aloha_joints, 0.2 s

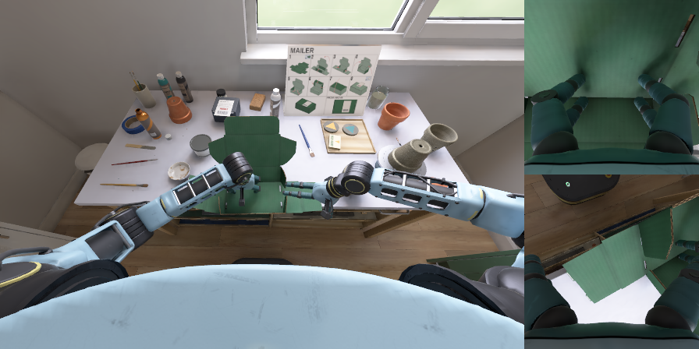R joints 54 66 -89 122 69 -51 -17, 354 -160 802, 6 37 -93, 28 88 37, 112, tips 19 -93 114, 19 99 108, -19 96 111, -19 -92 115. L joints 28 23 -59 102 -155 90 150, 426 73 772, 22 1 -98, -4 100 0, 70, tips 19 43 131, 19 -43 131, -19 -43 131, -19 43 131. Torso joints 711. Base. Head 1 59. Camera 117 0 1395, 51 1 -86, 1 -100 0
[0.487, 0.408, -1.022, 1.776, -2.707, 1.575, 2.622, 0.62, 0.019, 0.043, 0.131, 0.019, -0.043, 0.131, -0.019, -0.043, 0.131, -0.019, 0.043, 0.131, 0.939, 1.154, -1.558, 2.124, 1.196, -0.884, -0.289, 1.00, 0.019, -0.093, 0.114, 0.019, 0.099, 0.108, -0.019, 0.096, 0.111, -0.019, -0.092, 0.115, 0.711, 0.000, 0.000, 0.000, 0.013, 1.038]

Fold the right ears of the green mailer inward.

[0.474, 0.410, -1.031, 1.759, -2.721, 1.542, 2.625, 0.67, 0.019, 0.042, 0.132, 0.019, -0.048, 0.132, -0.019, -0.043, 0.131, -0.019, 0.043, 0.131, 0.990, 1.151, -1.568, 2.082, 1.298, -0.910, -0.173, 1.00, 0.019, -0.094, 0.113, 0.019, 0.095, 0.112, -0.019, 0.095, 0.112, -0.019, -0.094, 0.112, 0.710, 0.000, 0.000, 0.000, 0.013, 1.038]
